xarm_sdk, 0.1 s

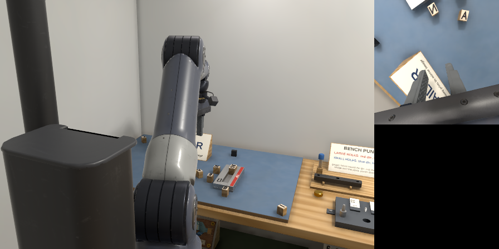R 625 183 125, 0 1 -100, -98 18 1, 34. Base. Camera -446 -283 537, 86 40 -31, 42 -91 0
arm.set_servo_cartesian([624.8, 182.8, 125.0, 179.7, 0.4, -100.6])
arm.set_gripper_position(261)
base.move(0.0, 0.0, 0.0)

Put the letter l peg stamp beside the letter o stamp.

arm.set_servo_cartesian([627.9, 195.0, 125.0, 179.9, 0.5, -94.6])
